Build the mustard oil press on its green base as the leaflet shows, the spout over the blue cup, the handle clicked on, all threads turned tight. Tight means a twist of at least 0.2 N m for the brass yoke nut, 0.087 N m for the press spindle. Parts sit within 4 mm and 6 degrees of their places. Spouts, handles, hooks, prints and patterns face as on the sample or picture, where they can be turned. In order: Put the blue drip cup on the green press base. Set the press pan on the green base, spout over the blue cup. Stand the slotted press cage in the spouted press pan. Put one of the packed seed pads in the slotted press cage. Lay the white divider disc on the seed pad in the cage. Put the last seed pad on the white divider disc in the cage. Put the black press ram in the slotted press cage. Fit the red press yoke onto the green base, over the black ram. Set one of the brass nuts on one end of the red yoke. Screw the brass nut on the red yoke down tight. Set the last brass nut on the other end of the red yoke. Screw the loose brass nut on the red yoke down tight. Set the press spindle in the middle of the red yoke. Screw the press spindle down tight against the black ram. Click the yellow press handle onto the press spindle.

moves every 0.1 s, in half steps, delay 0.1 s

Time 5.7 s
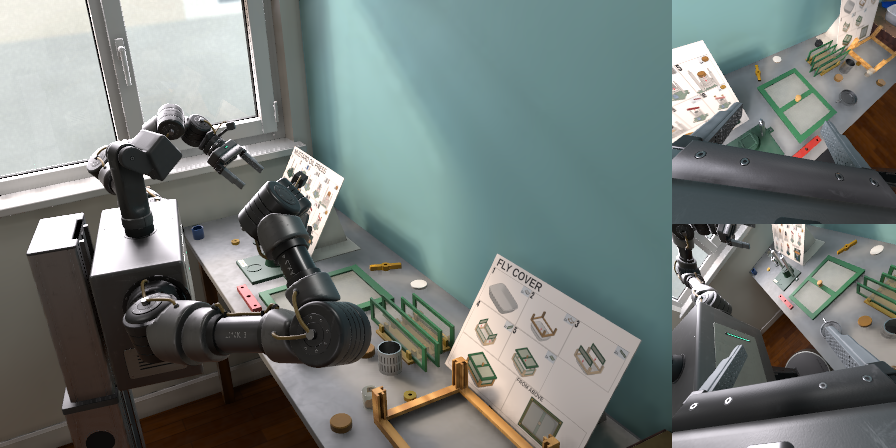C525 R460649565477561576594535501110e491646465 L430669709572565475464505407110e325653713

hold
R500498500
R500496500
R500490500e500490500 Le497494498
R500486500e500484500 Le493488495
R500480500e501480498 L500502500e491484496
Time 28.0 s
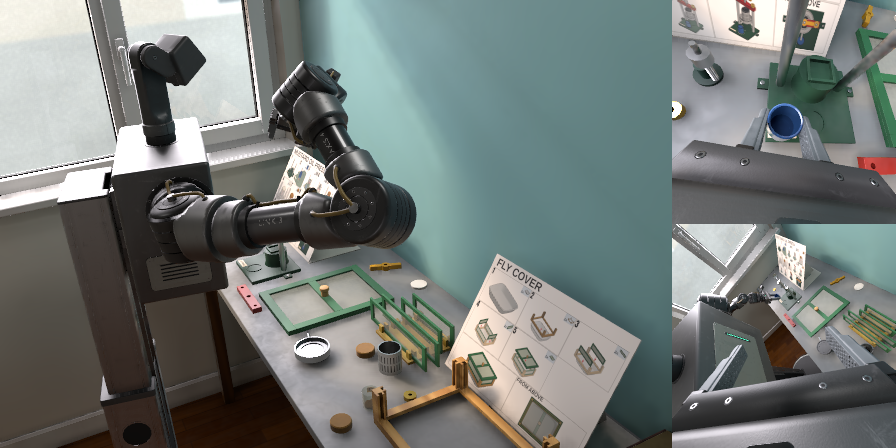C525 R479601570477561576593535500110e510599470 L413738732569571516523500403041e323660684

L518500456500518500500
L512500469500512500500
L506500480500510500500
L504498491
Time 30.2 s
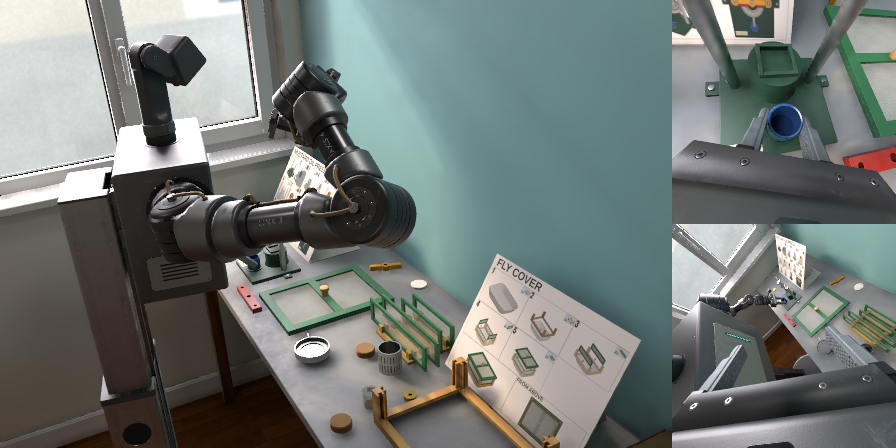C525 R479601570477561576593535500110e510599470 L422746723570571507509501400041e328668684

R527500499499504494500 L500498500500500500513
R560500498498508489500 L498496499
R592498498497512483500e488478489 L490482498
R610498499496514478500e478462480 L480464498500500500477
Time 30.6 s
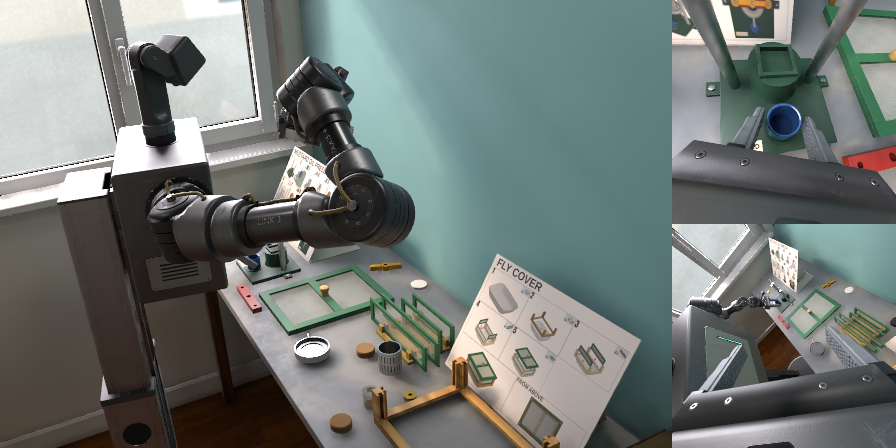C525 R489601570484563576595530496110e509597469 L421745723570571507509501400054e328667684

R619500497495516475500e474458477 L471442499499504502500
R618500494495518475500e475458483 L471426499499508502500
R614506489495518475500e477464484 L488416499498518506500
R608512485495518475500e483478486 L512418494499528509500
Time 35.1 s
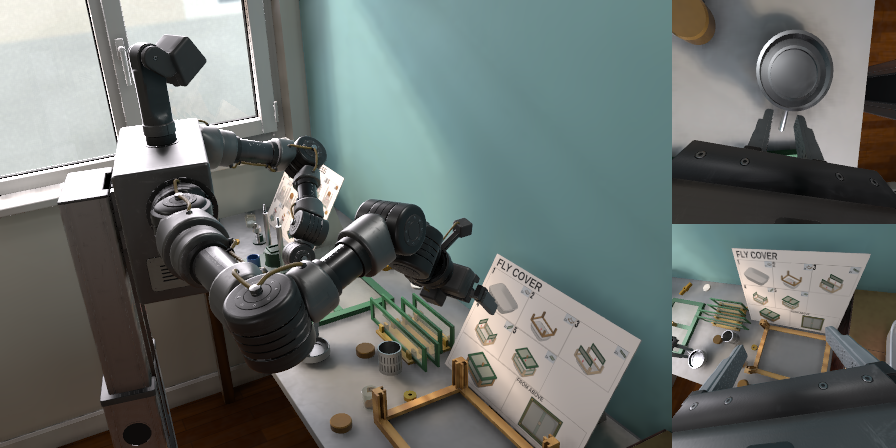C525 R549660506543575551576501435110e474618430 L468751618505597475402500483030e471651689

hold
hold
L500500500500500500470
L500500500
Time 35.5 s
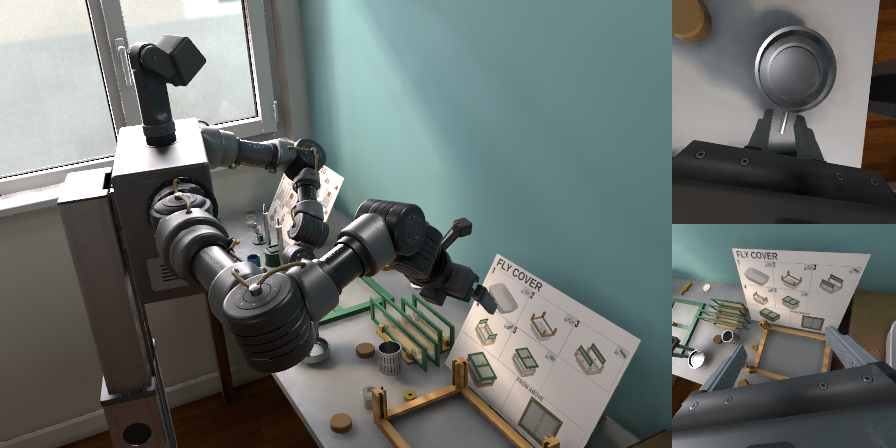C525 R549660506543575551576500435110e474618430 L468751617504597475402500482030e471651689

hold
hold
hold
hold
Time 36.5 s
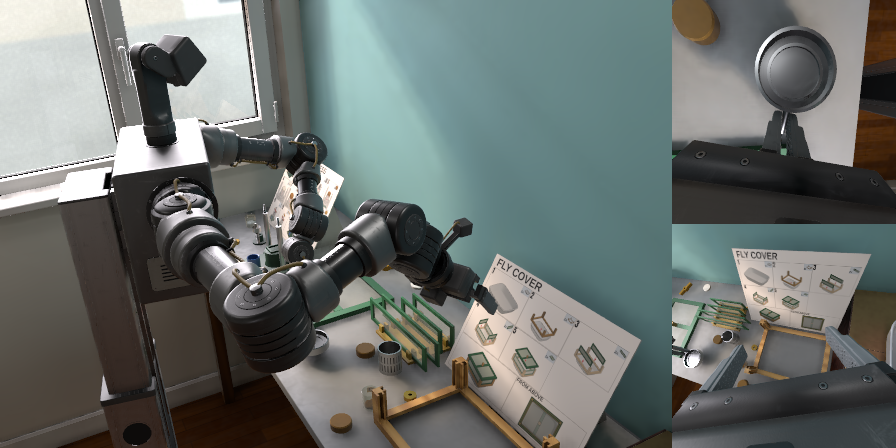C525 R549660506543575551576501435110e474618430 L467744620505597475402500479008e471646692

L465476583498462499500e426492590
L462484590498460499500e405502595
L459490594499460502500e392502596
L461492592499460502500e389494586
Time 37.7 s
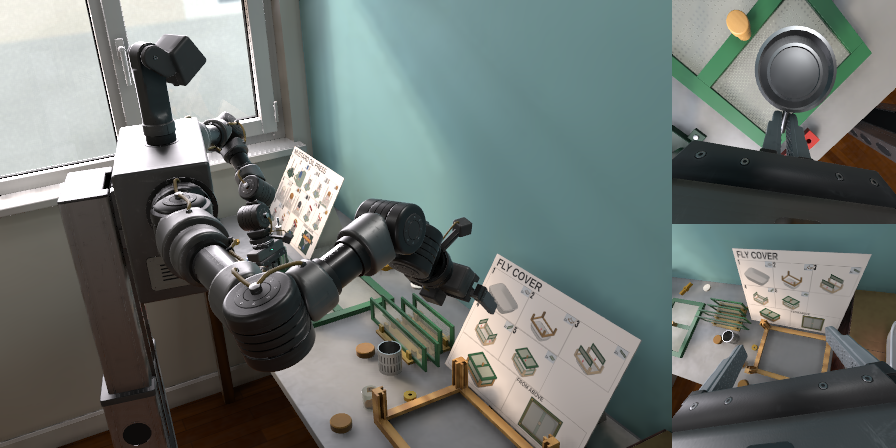C525 R549660506543575551576500435110e474617430 L441739673522597488450500413008e403637733

L441486578498460499500
L438486579498458499500
L436484575499458497500
L434480571501460498500
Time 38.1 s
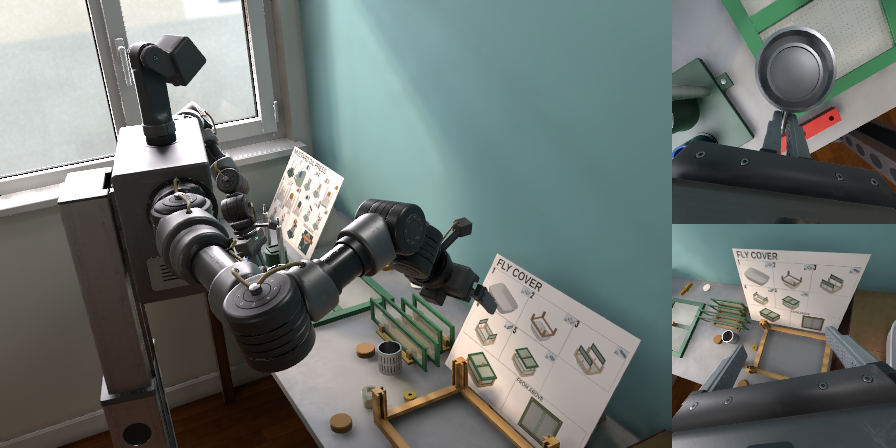C525 R549660506543575551576500435110e474617430 L429737689525597494477500403008e380628733

L432478570500460500500
L433476568500460500500
L433476568501460498500
L434476566501460498500e422454468
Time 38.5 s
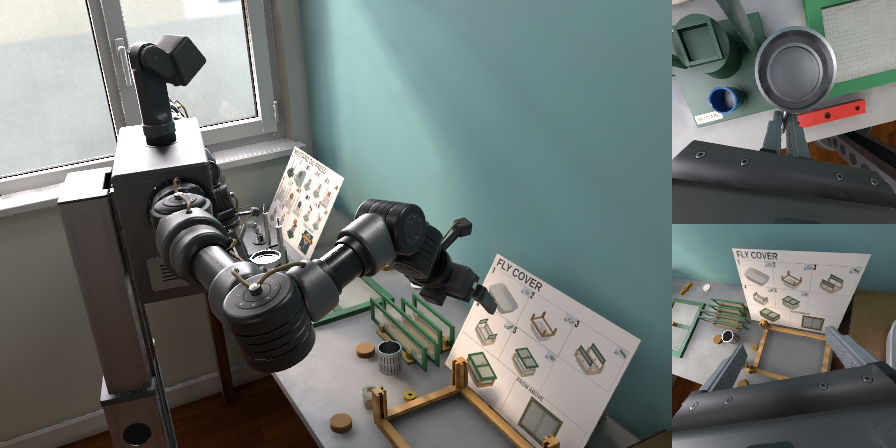C525 R549660506543575551576500435110e474617430 L416732703526597501504500400008e363617729

L440476565501460498500e426458466
L453474560498460499500e441466469
L485476553498460499500e473482483
L520480545501462498500e498496499
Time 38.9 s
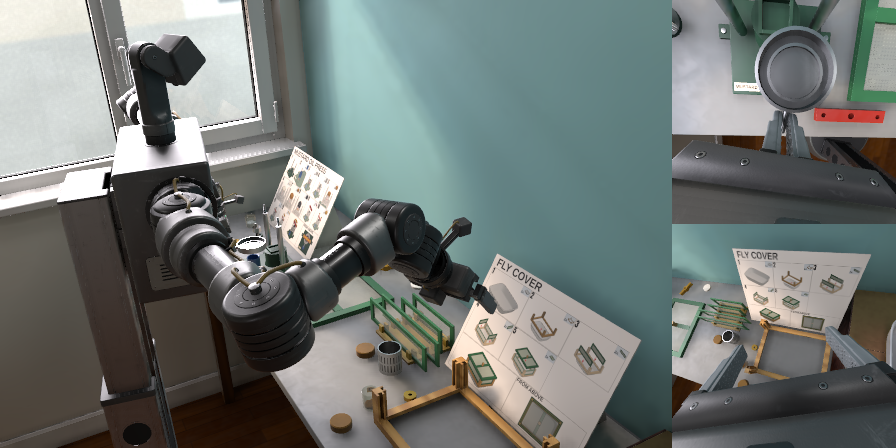C525 R549660506543575551576500435110e474617430 L406728716524597508533499405008e352611723

L549492534501476498500e529516515
L563504529501490498500e543524522
L559512524e547526523
L548510521e536524518
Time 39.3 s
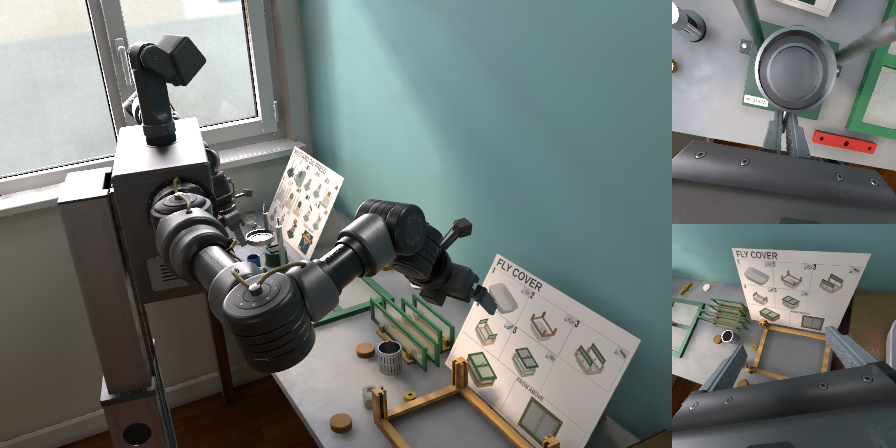C525 R549660506543575551576500435110e474618430 L417728722523597511543500410008e359614727

L535508517
L526506511
L519504508
L514502505
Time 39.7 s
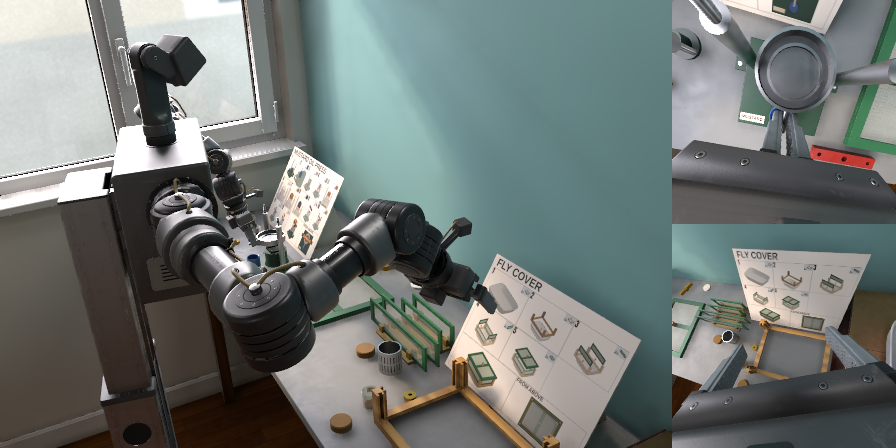C525 R549660506543575551576500435110e474618430 L423730725523597511543500410008e364617729

hold
L503498499
hold
hold
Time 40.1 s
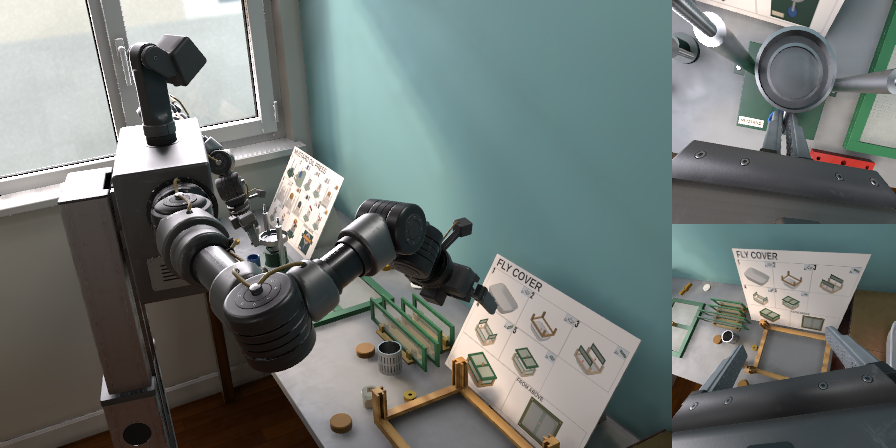C525 R549660506543575551576500435110e474618430 L424731725523597511543500410008e365618729

hold
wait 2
L500512500
L502524501
L502528501
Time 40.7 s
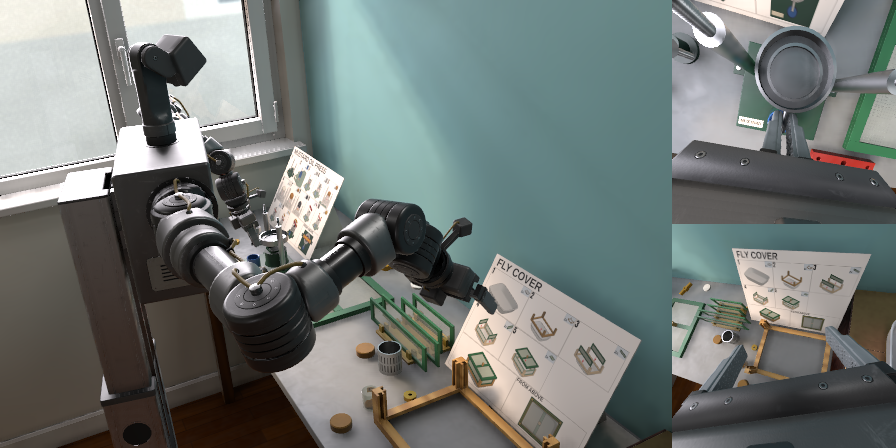C525 R549660506543575551576500435110e474618430 L424732725523597511542500409008e367619730

L500522500
L500514500
L500506500
hold
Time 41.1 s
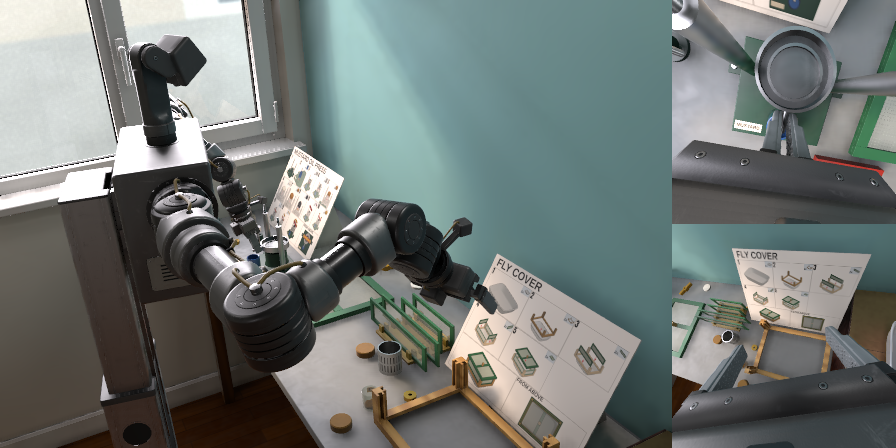C525 R549660506543575551576500435110e474618430 L424737725523597511542500409008e369620731

hold
hold
L501500498500500500512
hold
hold
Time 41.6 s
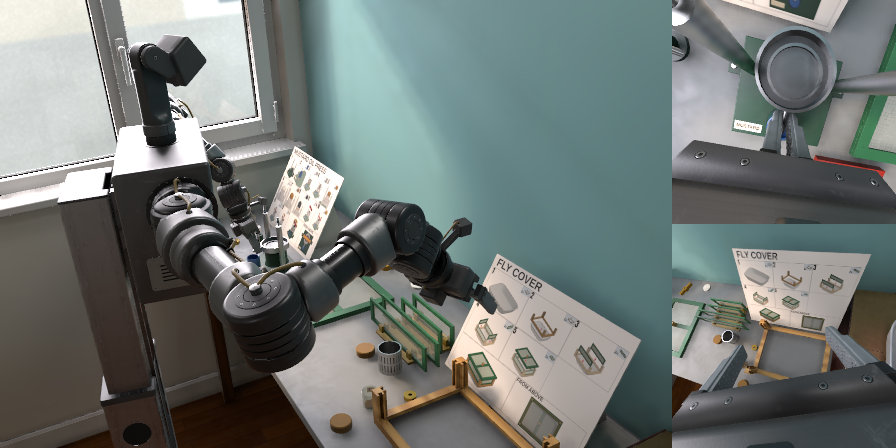C525 R549660506543575551576500435110e474618430 L424737725523597511543500410008e369621731

hold
L498498499
L494482498
L494462498501502498500
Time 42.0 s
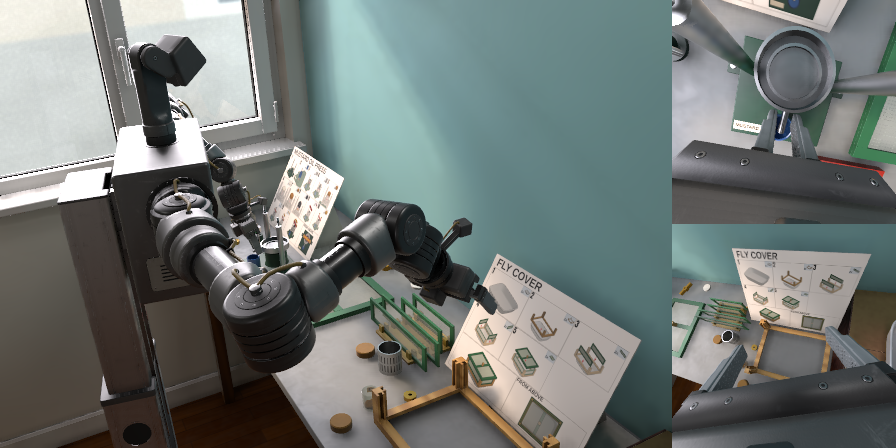C525 R549660506543575551576500435110e474618430 L424737725523597511543500409020e368620730

L511444505502508497500
L539436515503514492500
L567434527504520488500
L584434534505526486500
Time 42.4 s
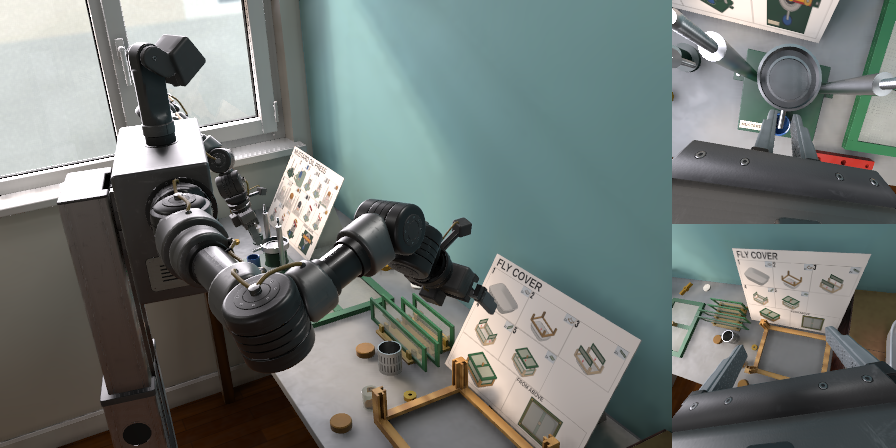C525 R549660506543575551576500435110e474618430 L428726727528595511537500407020e363616729

L591438534506528485500
L592442529504528483500
L588448517504528483500
L585456500504528483500
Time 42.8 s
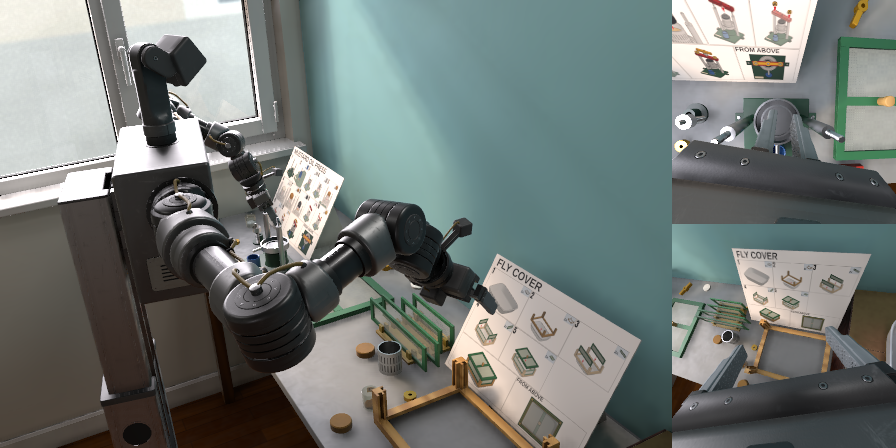C525 R549660506543575551576500435110e474618430 L446713733540591507518500402020e366617730

R500500500 L583472468503528482500
L583486440501528484500
L579498418500528483500
L574502410500528483500
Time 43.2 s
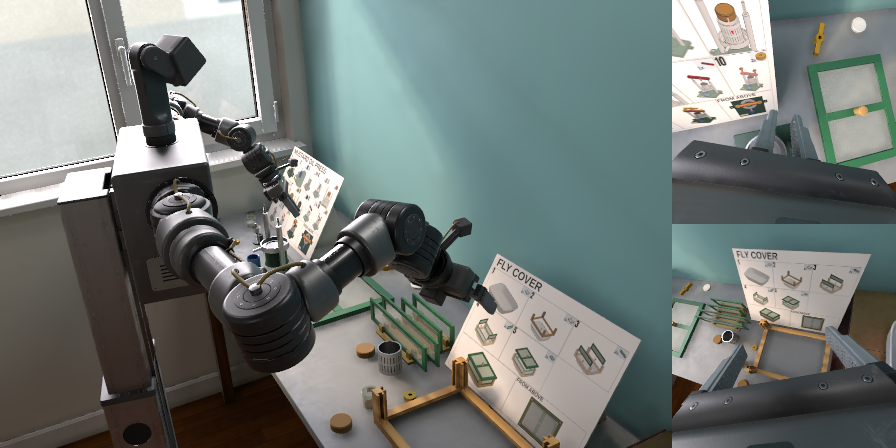C525 R549660506543575551576500435110e474618430 L463708725550586500498501400020e374620732

L567510407499526484500
L564516408497528483500
L558532413497528483500
L550546420496526485500e561534506
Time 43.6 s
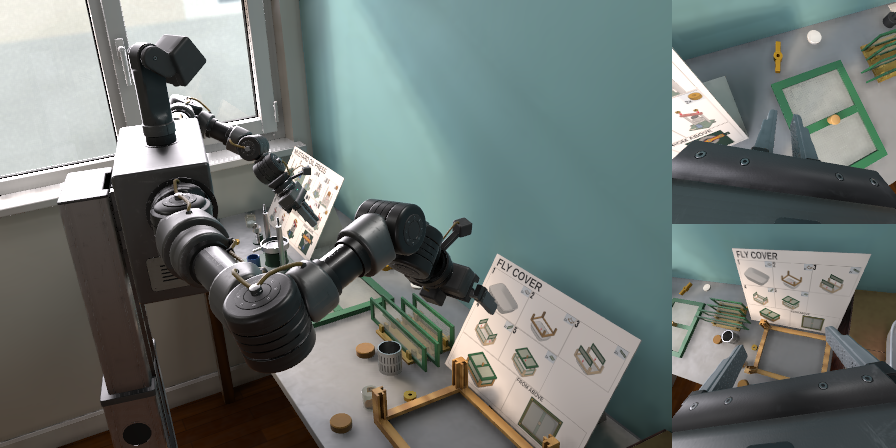C525 R549660506543575551576500435110e474618430 L476711707559580488479501402020e385626734

L539550437496522488500e557532503
L528538456498516489500e542526500
L513524475497510493500
hold
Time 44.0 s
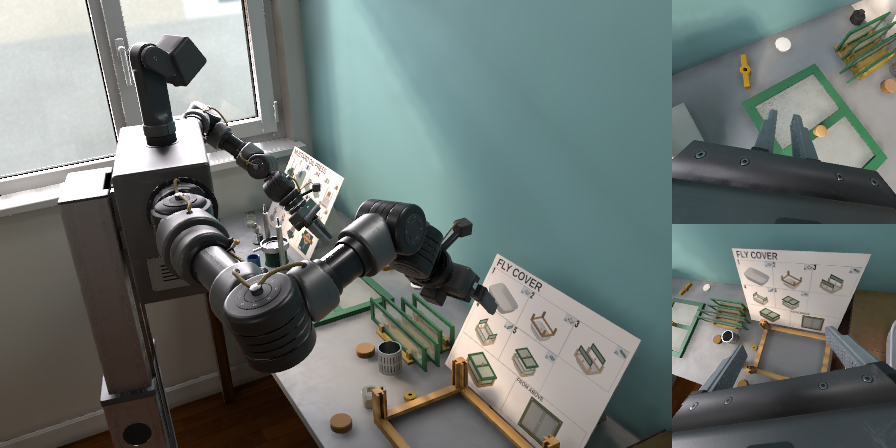C525 R549660506543575551576500435110e474617430 L484720695563575478466501406020e394632734

hold
hold
hold
B497500495
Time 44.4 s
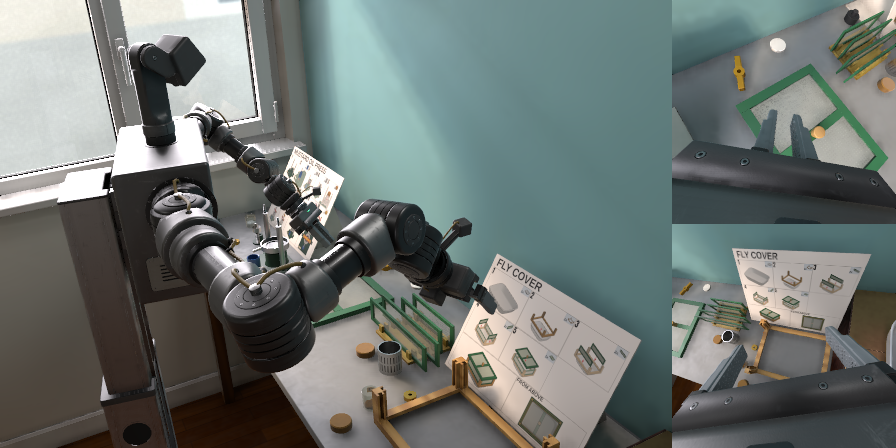C525 R549660506543575551576500435110e474617430 L484720694563574477465501406020e394632734

B490500482
R497498498 B479501463
R493496493 L496496495 B470501447
R488496489501502498500 B466502440
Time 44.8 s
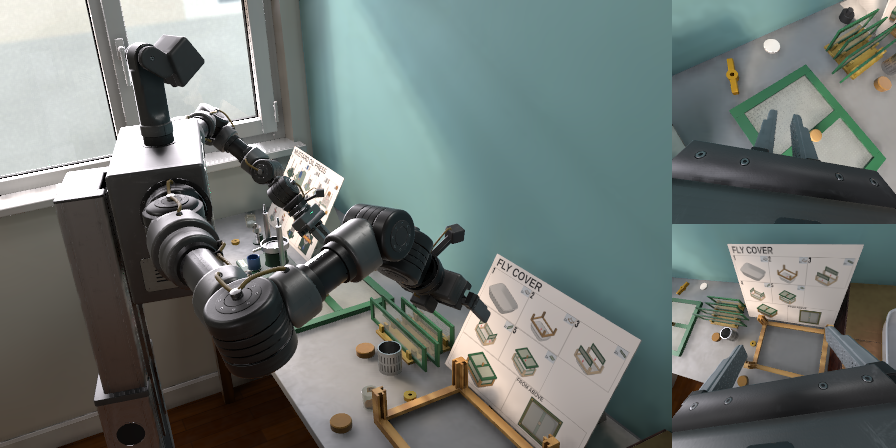C525 R540660495546575547571501430110e453617422 L488721687561574472458500409020e401632732

B467502443
B472501451
B481501469
R509502508 L505506506 B492500487
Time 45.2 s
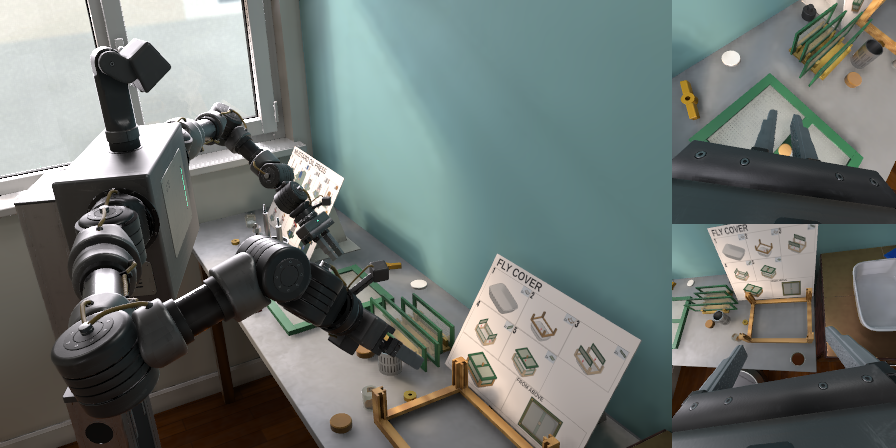C525 R510660469554574540559500419110e419618413 L490719668556574463445501417020e413632727

R512502508 L505506506
hold
hold
hold
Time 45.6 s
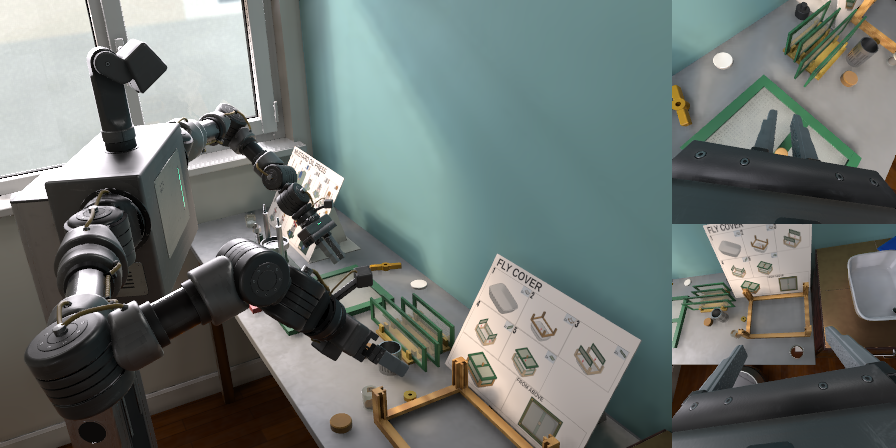C525 R510660469554575539558501418110e419618413 L491720668556574463444500417020e412632727

R494498498
hold
L500500500
hold
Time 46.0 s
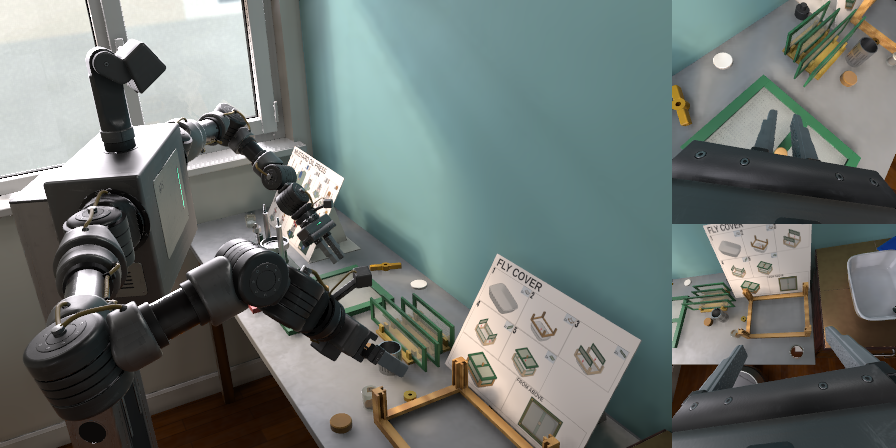C525 R509660469554574539558500418110e419618413 L491720668556574463444501417020e412632727

hold
hold
L507502473498498499540
L515508443498494496540
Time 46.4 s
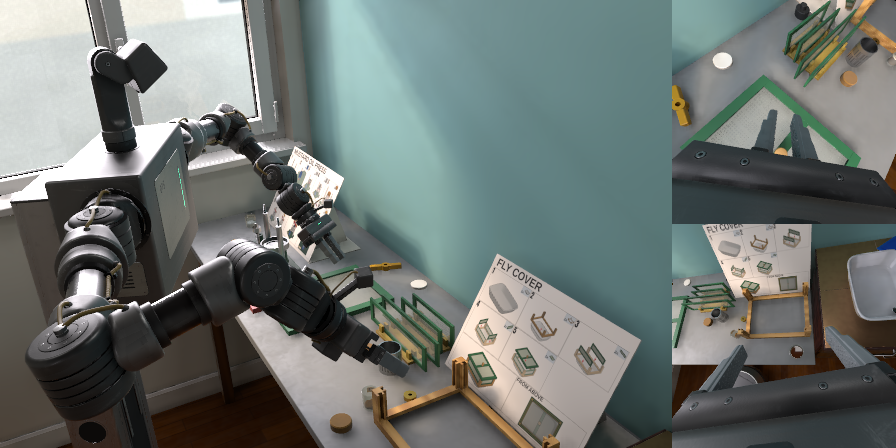C525 R510660469554574539558500418110e419618413 L491720667556574463444501417020e413632727

L527514412496492495540
L531516395496492495540
L534516385496490495534
L531516385496490495500
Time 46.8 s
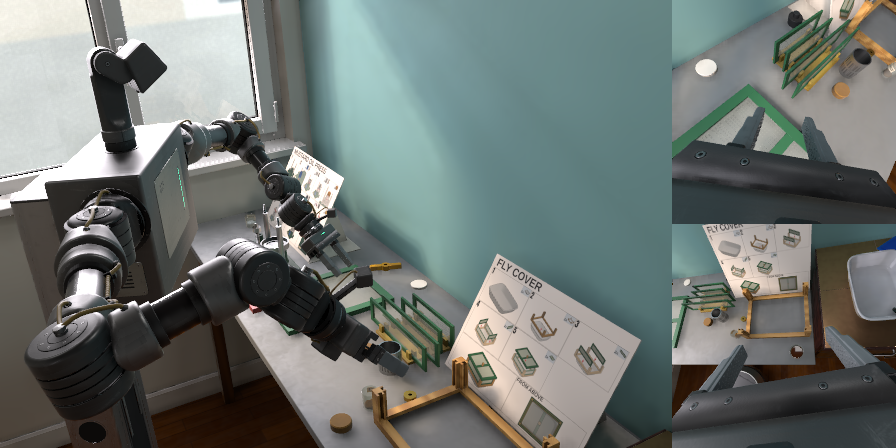C525 R510660469554575539558500418110e419618413 L496723649560571464448500415067e427642721

L531514388497490493500e581560442
L531514388497490493500e581562432
L534514387497490493500e577564424
L531518388496490495500e569566419
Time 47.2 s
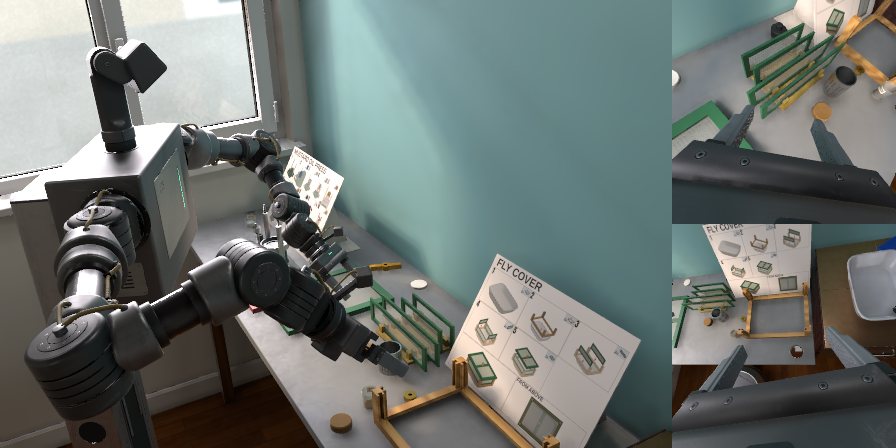C525 R510660469554575539558500418110e419618413 L502726627565568467454500411080e443655708

L533516386497490493500
L532514391497490493500
L529512398497490493500
L524512412496492495500
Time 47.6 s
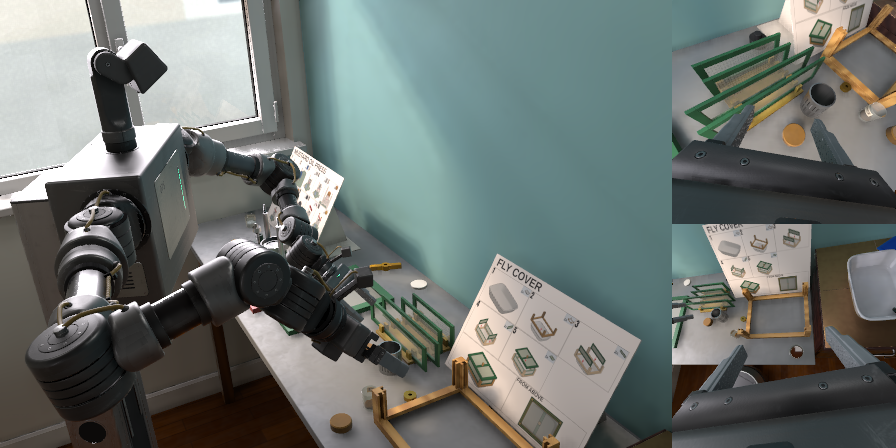C525 R510660469554575539558500418110e419618413 L509729604570565470461500408080e454668689

L521510427498494496500
L517508441499494497500
L512506455499496497500
L508504467499498497500
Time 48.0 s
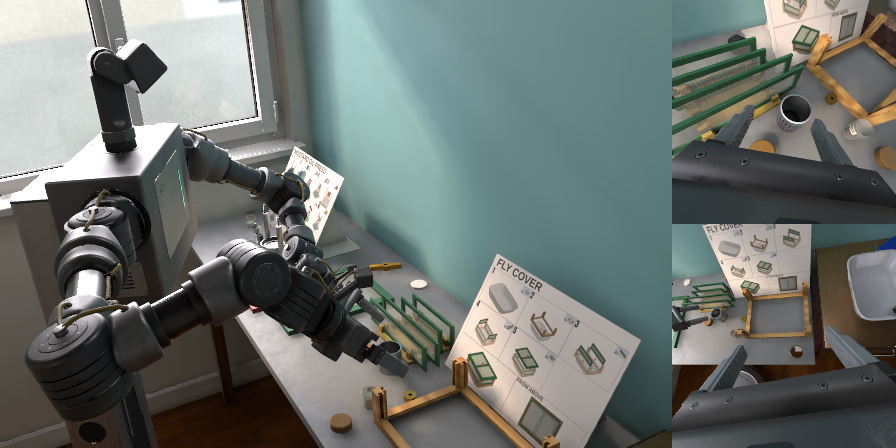C525 R510660469554575539558500418110e419618413 L513731590573563473465500406080e458674677

L505502482499498497500
L504502491
hold
L500500500
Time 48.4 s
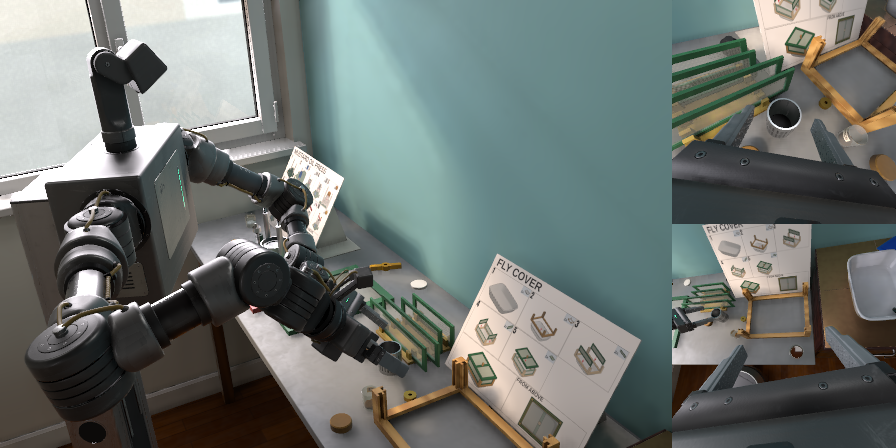C525 R510660469554574539558500418110e419618413 L514732586574561474466500406080e460675673

hold
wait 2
L517520493
L534542487
L539558483
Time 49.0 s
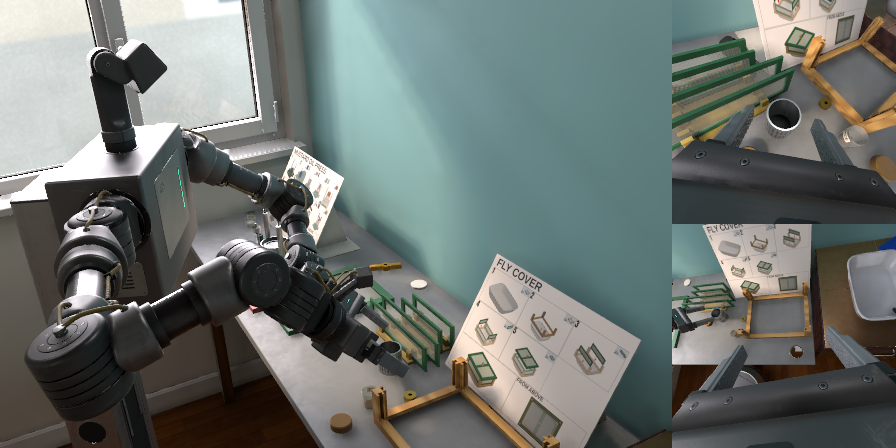C525 R509660469554574539558500418110e419618413 L516734585574561473466500406080e460676671

L531556487
L516540491
L506522499
hold
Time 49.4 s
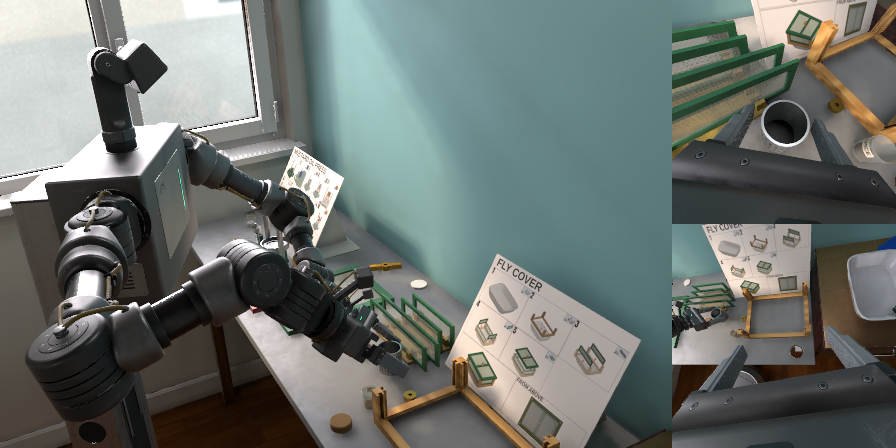C525 R510660469554575539558501418110e419618413 L521744583574561473466500406080e460679666

hold
L498500499
L500500500500500500471
hold
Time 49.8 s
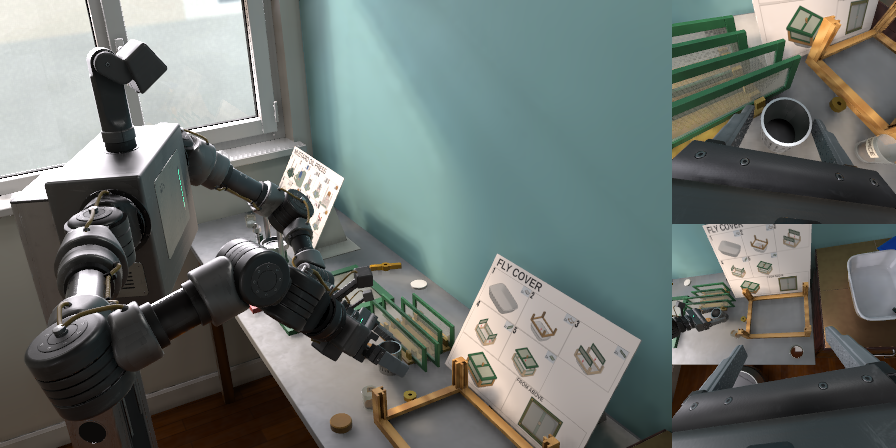C525 R510660469554574539558500418110e419618413 L521745583574561473466500406080e460679665

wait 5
L500500500500500500490
hold
hold
hold
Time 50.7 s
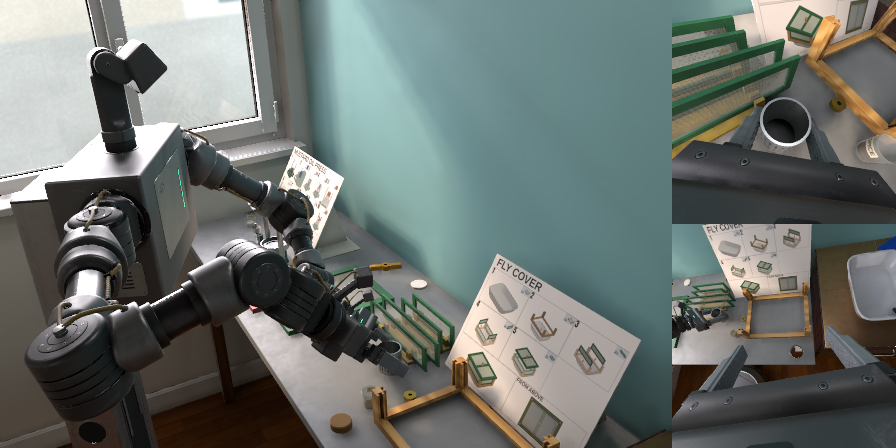C525 R510660469554574539558500418110e419618413 L521744583574561473466500406057e460679665

hold
L500478500
L499456504
L497434522498498499500
L488424545500494500500
L479416576500490500500
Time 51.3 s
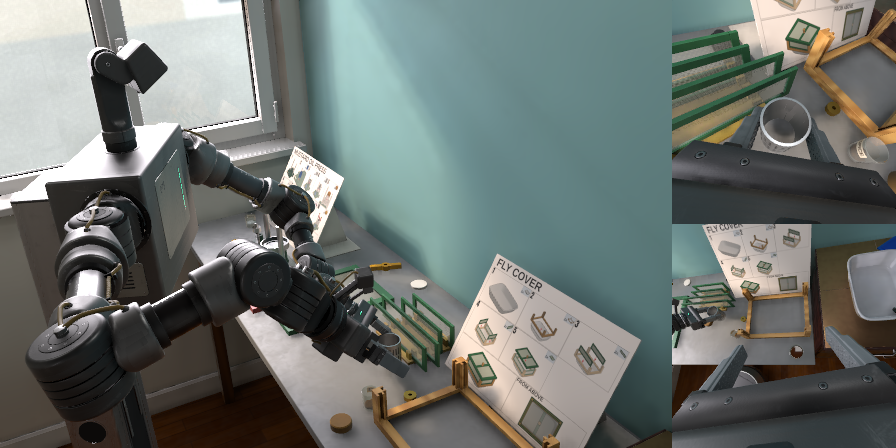C525 R510660469554574539558501418110e419618413 L521736586574561474467500406057e460675672

L477412596500488500500
L476414608498488499500e469446598
L478414609500488500500
L480418610500488500500
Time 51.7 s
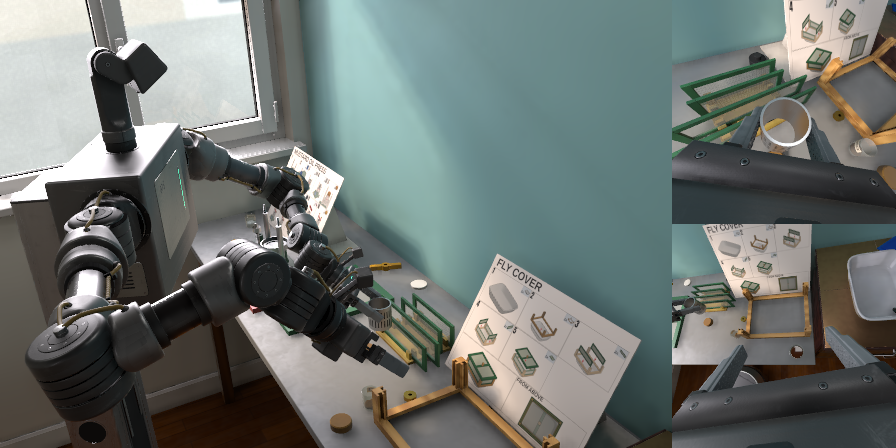C525 R510660469554574539558500418110e419618413 L516719604576562480474500403057e454665691

L486420612500486500500
L491426615500486500500
L497430617500488500500e461418570
L506436621500488500500e455416569
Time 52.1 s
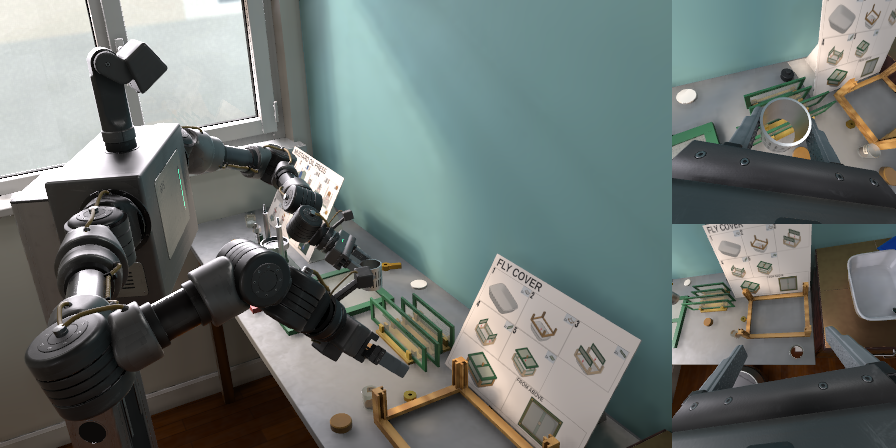C525 R510660469554574539558501418110e419618413 L514703627578562486483500402057e446651707

L514444624500486500500e448424561
L520450626500486500500
L523454628500486500500
L512460623500486500500
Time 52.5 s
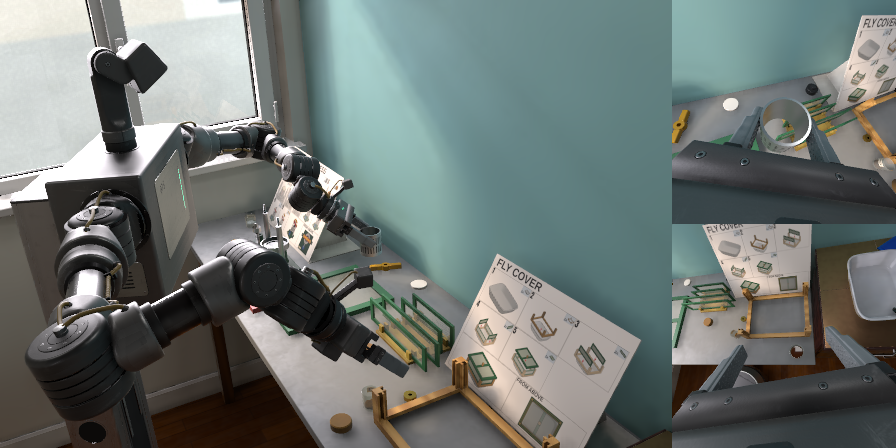C525 R510660469554574539558500418110e419618413 L517693651578562493491500400057e434638718

L496468619501486498500
L476474612501488498500
L459476605501488498500
L445478601500488500500
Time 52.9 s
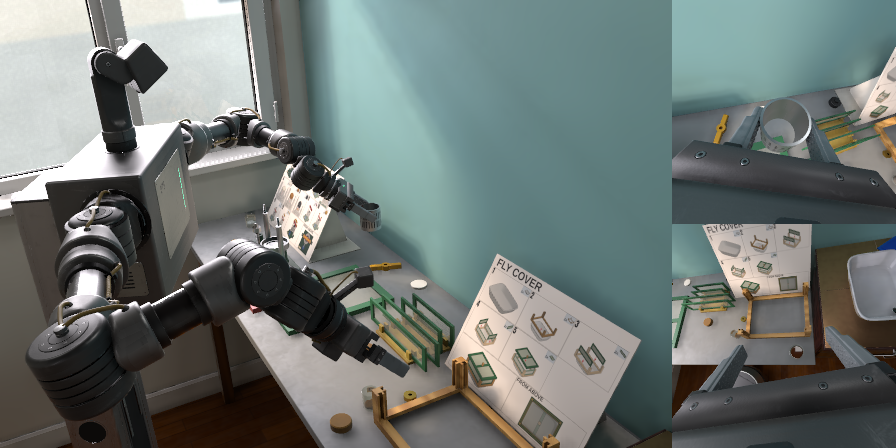C525 R510660469554575539558501418110e419618413 L515687675579561500500500400057e417630726

L433482597500486500500
L423486597500486500500
L415486592500488500500
L404488589500488500500
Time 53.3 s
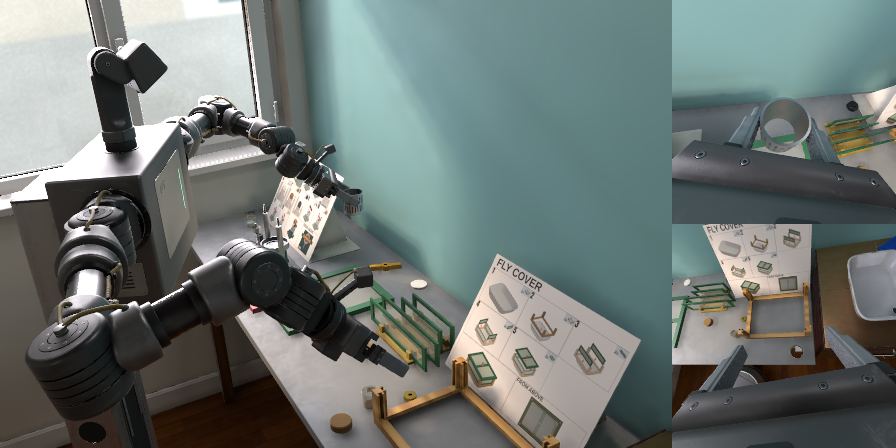C525 R510660469554574539558501418110e419618413 L501683695578562507510500400057e396620730

L399490586501488498500e384438492
L395494585501488498500e385442483
L394496582500488500500e395448476
L395502578500486500500e403452472
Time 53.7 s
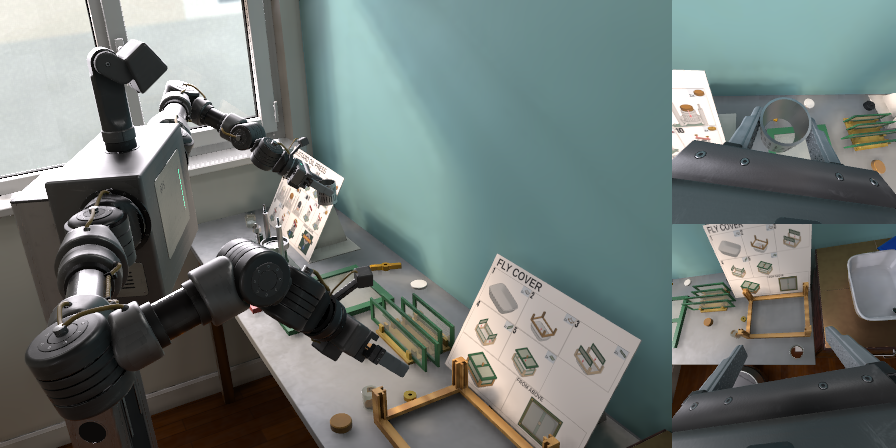C525 R510660469554574539558500418110e419617413 L481682712578561514518500402057e373608727

L399510571500486500500e418462470
L404520565500488500500e430476471
L407528560500488500500
L414540550502488501500
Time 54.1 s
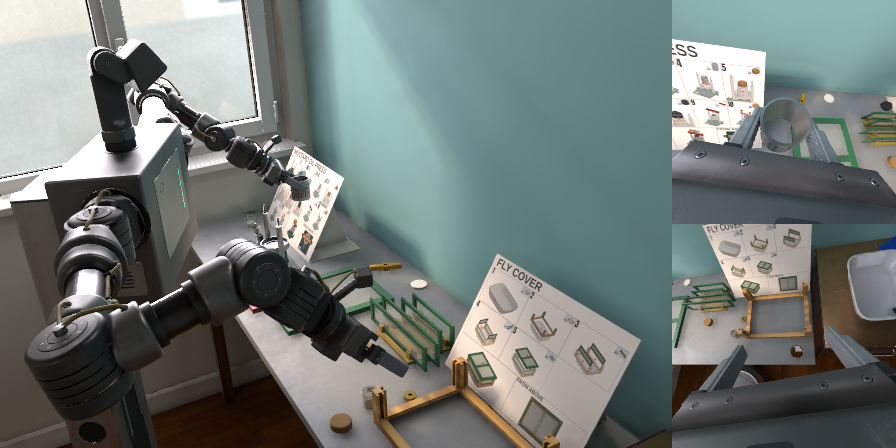C525 R510660469554574539558500418110e419618413 L461685727576561521526500404057e358602721

L421554540502486501500
L432576524500486500500
L441592508500488500500
L452600496500488500500e516566516
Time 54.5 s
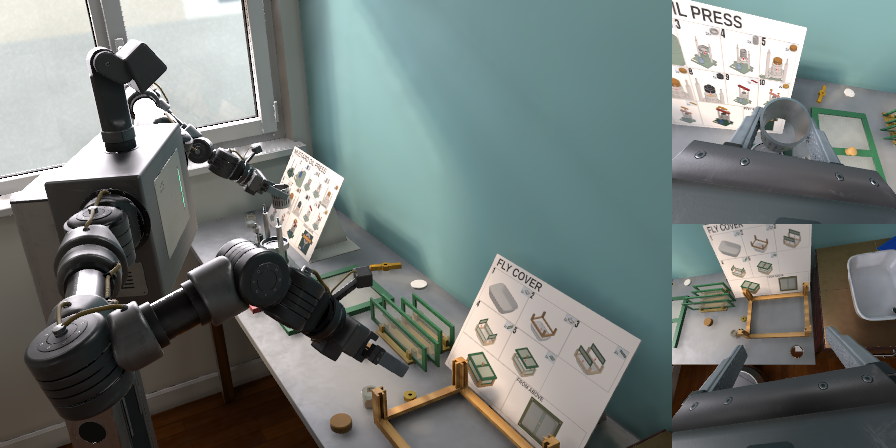C525 R510660469554574539558500418110e419618413 L446697734574561528535500406057e355607721

L462596491500490500500e538564522
L472582491500492500500e605542539
L477564491501494503500e647526541
L484542491499494502500e622526528
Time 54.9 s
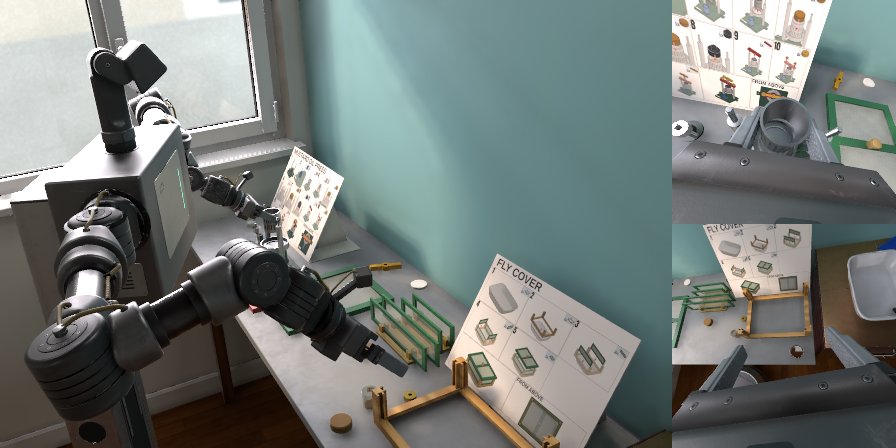C525 R509660469554574539558500418110e418617413 L439715732572561532541500409057e373616728

L491528492
L495512497
hold
L497498498
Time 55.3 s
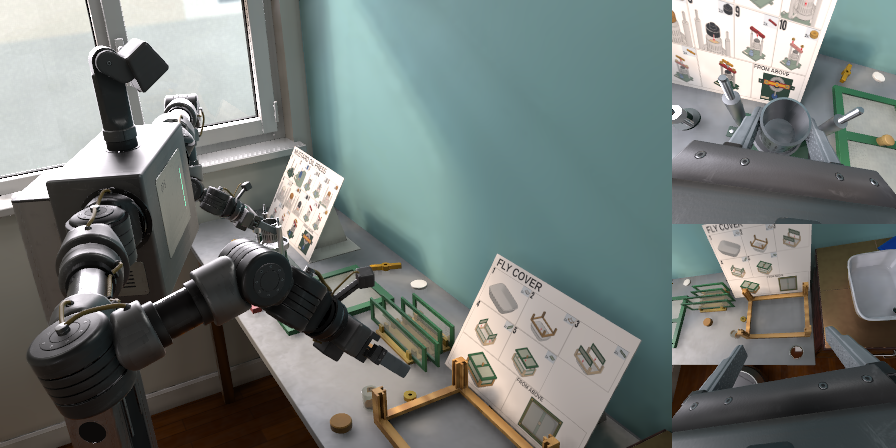C525 R510660469554575539558500418110e419617413 L437720732571562534543500410057e382620729

hold
L501500498
hold
hold
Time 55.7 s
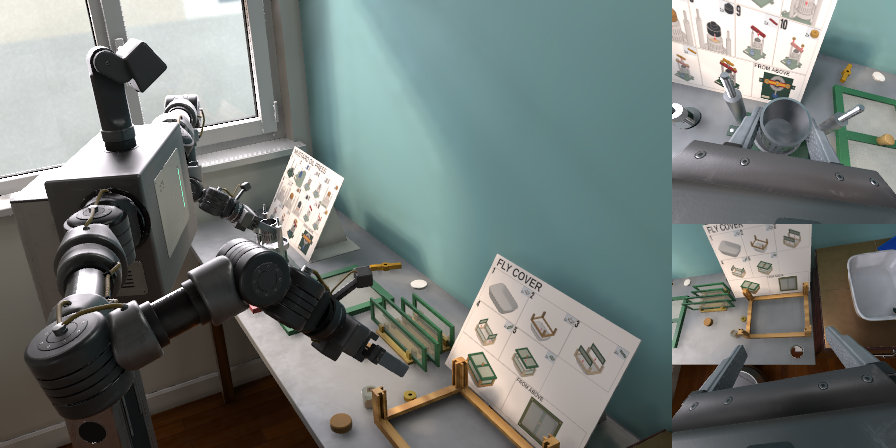C525 R510660469554575539558500418110e418617413 L437721731571562533543500410057e383620729

hold
hold
hold
L509510504
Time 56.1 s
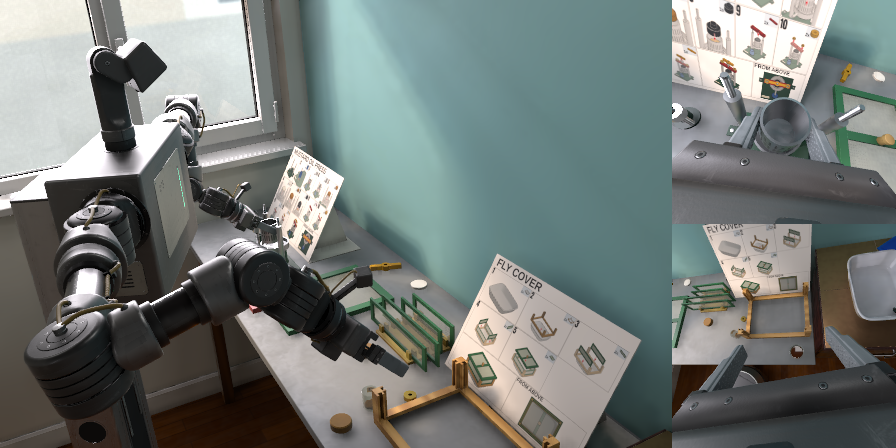C525 R510660469554574539558500418110e418617413 L437721731571562533543500410057e383620729

L516522509
L516528509
L508524503
L502516501
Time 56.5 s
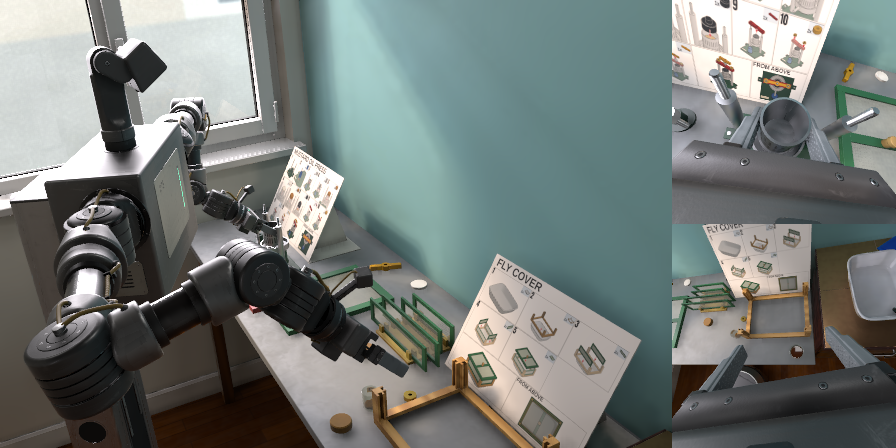C525 R510660469554575539558500418110e418617413 L440725733571562533542500409057e389625730

L498508499
L498502499
hold
hold
